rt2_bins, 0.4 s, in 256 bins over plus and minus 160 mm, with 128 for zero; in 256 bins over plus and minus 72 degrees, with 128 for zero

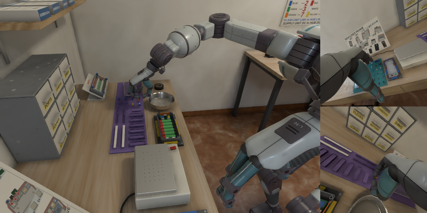R 743 -514 76, -4 0 -100, 96 -28 -3, 4, tips 24 41 133, 26 75 136, 9 54 92. L 665 189 270, 0 0 -100, -100 0 0, 119, tips 22 14 152, 30 -130 154, 6 -130 154. Base. Camera 925 360 621, -26 -79 -56, -95 31 0

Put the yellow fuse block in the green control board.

0 152 95 115 129 130 127 247 128 128 128 128 128 128 128 128 128 128 128 128 128 128 128 0 128 128 128 128 128 128 128 128 128 128 128 128
